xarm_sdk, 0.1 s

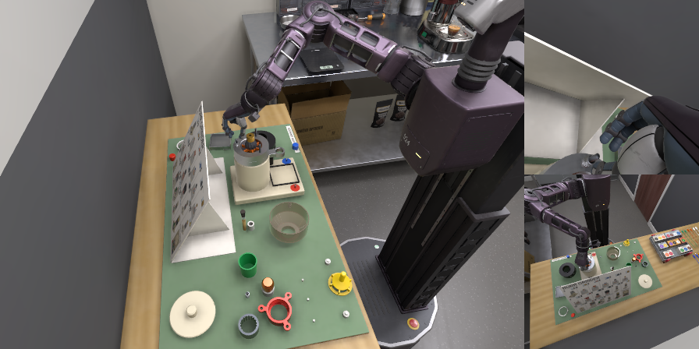R 561 -213 1050, 0 0 -100, 87 -50 0, 19, tips 13 23 105, 20 55 106, 5 55 106, -8 34 55, -18 33 50. Base. Camera 595 539 1665, -10 -68 -73, -99 17 -2
arm.set_servo_cartesian([560.6, -213.1, 1050.3, -179.9, 0.2, 60.0])
arm.set_gripper_position(202)
arm.move_thumb(13.0, 23.4, 104.9)
arm.move_index(20.0, 54.9, 105.8)
arm.move_middle(5.2, 55.4, 105.7)
arm.move_ring(-8.1, 33.8, 55.4)
arm.move_little(-17.9, 32.7, 49.9)
base.move(0.0, 0.0, 0.0)

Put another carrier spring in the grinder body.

arm.set_servo_cartesian([560.3, -207.6, 1053.8, -179.8, 0.2, 60.7])
arm.set_gripper_position(201)
arm.move_thumb(12.9, 23.5, 104.9)
arm.move_index(20.0, 54.8, 105.8)
arm.move_middle(5.2, 55.9, 105.8)
arm.move_little(-17.7, 32.9, 49.7)
base.move(-0.1, 0.1, 0.0)
